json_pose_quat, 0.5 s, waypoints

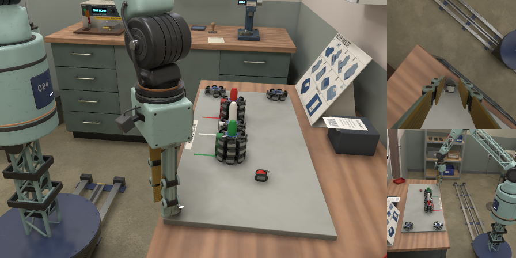R 678 -506 913, 0 0 -100, -54 84 0, 43. Base. Camera 806 -1071 1384, -10 88 -46, 99 12 1
{"arm": {"position": [0.678, -0.506, 0.913], "rotation": [0.001, -0.279, 0.960, 0.001], "gripper": 0.043}, "base": [0.000, 0.000, 0.000]}

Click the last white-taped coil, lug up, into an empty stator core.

{"arm": {"position": [0.679, -0.506, 0.892], "rotation": [0.000, -0.281, 0.960, 0.000], "gripper": 0.003}}
